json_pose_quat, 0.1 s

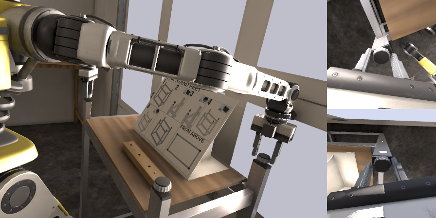R 392 -663 114, 0 0 -100, -30 -95 0, 47. L 455 135 112, 0 0 -100, -93 -38 0, 47. Base. Camera -331 -621 421, 87 39 -30, 45 -88 14
{"right": {"position": [0.392, -0.663, 0.114], "rotation": [0.001, 0.988, -0.151, -0.001], "gripper": 0.047}, "left": {"position": [0.455, 0.135, 0.112], "rotation": [0.001, 0.830, -0.558, -0.001], "gripper": 0.047}, "base": [0.000, 0.000, 0.000]}

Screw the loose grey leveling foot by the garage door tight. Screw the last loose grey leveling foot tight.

{"right": {"rotation": [-0.001, 0.988, -0.154, -0.003], "gripper": 0.052}, "left": {"rotation": [0.002, 0.831, -0.556, 0.000]}}
